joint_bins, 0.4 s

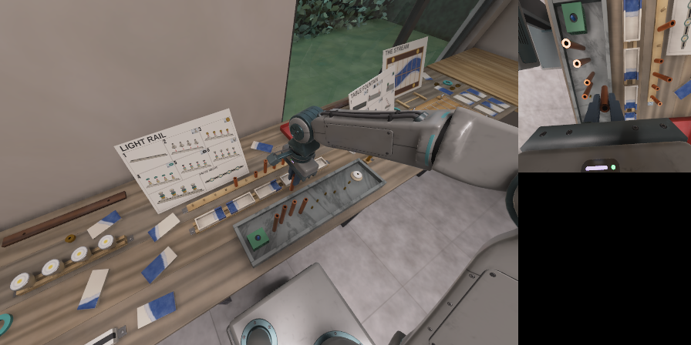R joints -25 34 61 104 -34 62 -81, 226 449 209, 0 -1 -100, 0 100 -1, 15. Torso joints 515. Base. Head 60 54. Camera -40 214 717, 29 51 -81, 87 -50 0

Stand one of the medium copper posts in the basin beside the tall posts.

164 128 124 149 122 108 102 20 128 128 128 128 128 128
